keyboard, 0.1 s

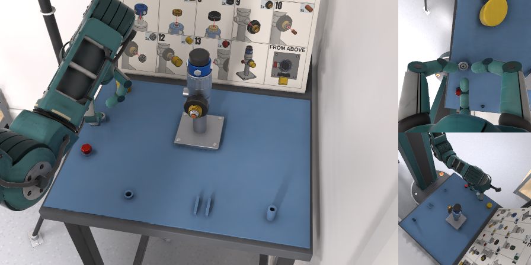R -202 589 594, 0 100 0, 88 0 -47, 30, tips 0 -23 137, 20 12 136, -20 12 137. Base. Camera 613, 0 74 67, 100 1 0

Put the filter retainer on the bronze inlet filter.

> a1 f3
